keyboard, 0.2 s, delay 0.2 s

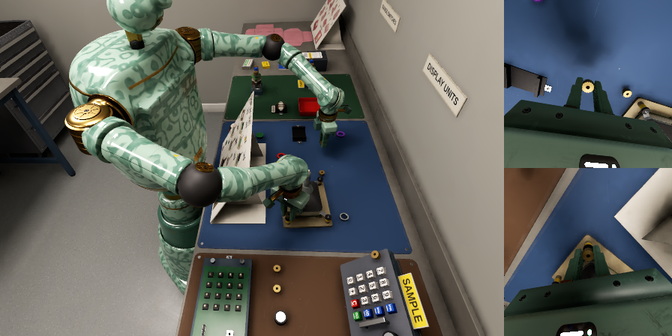R 77 785 552, 0 100 0, -79 0 62, 20. L 246 777 891, 0 100 0, 11 0 -99, 20. Base. Camera 848, -4 71 70, 100 5 0

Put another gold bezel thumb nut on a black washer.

R> x6 L> a10 r7 s43 q2 x8
